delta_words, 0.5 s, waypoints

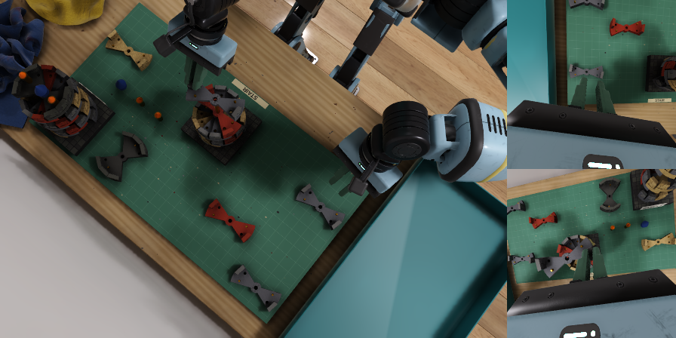R -116 860 325, -24 91 -35, -82 0 58, 7. L 160 919 138, -34 90 -27, -63 -1 78, 18. Base. Camera 1080, -1 98 18, 100 1 0

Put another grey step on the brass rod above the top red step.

R down 19 close 7 L right 0 B500500500
